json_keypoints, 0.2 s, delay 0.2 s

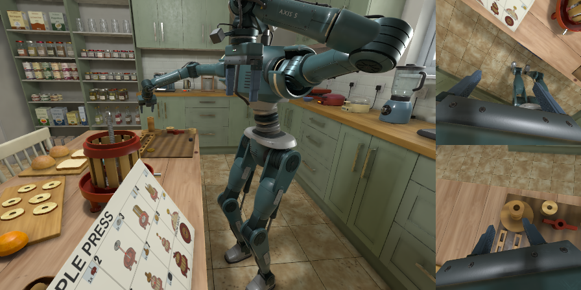R 449 -669 196, 1 -57 -82, -100 -5 2, 59. L 329 307 420, 0 0 -100, 0 -100 0, 110. Base. Camera 637 800 490, -41 -84 -35, -90 44 2
{"right": {"points": [447.5, -600.9, 295.4, 488.0, -667.0, 195.6, 409.3, -671.0, 197.4]}, "left": {"points": [328.6, 306.7, 539.7, 328.6, 241.6, 419.8, 328.7, 371.6, 419.7]}, "base": [0.0, 0.0, 0.000]}

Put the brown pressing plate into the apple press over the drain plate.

{"right": {"points": [429.5, -647.3, 256.4, 465.5, -726.2, 164.6, 386.8, -722.7, 164.6]}}
